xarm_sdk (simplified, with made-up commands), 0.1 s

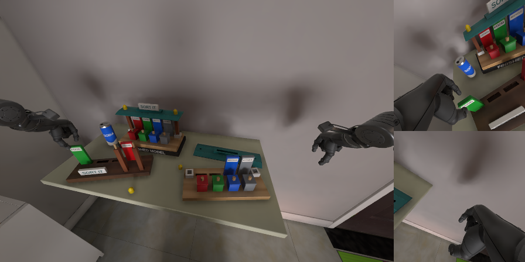R 498 -465 121, 0 0 -100, 95 -31 0, 37, tips 15 11 124, 15 83 126, 6 43 74, -10 40 66, -21 39 59. L 517 528 150, 0 0 -100, -99 -13 0, 18, tips 15 -24 124, 15 -70 125, 7 -44 74, -10 -40 66, -21 -39 60. Base. Camera 119 2 500, 81 2 -58, 3 -100 0
right.set_servo_cartesian([497.8, -464.6, 120.9, -179.9, 0.0, 72.2])
right.set_gripper_position(331)
right.move_thumb(15.0, 10.8, 124.4)
right.move_index(15.4, 82.8, 125.7)
right.move_middle(5.8, 43.4, 73.8)
right.move_ring(-9.9, 40.0, 65.8)
right.move_little(-21.1, 39.0, 59.4)
left.set_servo_cartesian([517.2, 527.9, 149.6, 179.9, -0.1, -82.3])
left.set_gripper_position(164)
left.move_thumb(14.8, -23.6, 124.3)
left.move_index(15.4, -70.4, 125.0)
left.move_middle(6.6, -43.9, 73.6)
left.move_ring(-9.9, -40.2, 66.2)
left.move_little(-21.5, -38.7, 59.7)
base.move(0.0, 0.0, 0.0)

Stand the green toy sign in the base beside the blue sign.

right.set_servo_cartesian([497.7, -464.4, 120.7, -179.8, 0.0, 72.2])
right.set_gripper_position(328)
right.move_thumb(15.0, 10.9, 124.4)
right.move_index(15.4, 83.0, 125.7)
right.move_middle(5.8, 43.4, 73.9)
right.move_ring(-9.9, 40.0, 65.9)
right.move_little(-21.6, 39.1, 59.7)
left.set_servo_cartesian([518.2, 526.7, 149.3, 180.0, -0.1, -82.3])
left.move_thumb(14.7, -23.8, 124.3)
left.move_index(15.4, -70.2, 125.0)
left.move_middle(6.6, -44.1, 73.2)
left.move_ring(-10.0, -40.3, 65.6)
left.move_little(-21.2, -38.7, 59.8)
base.move(0.0, 0.1, 0.0)
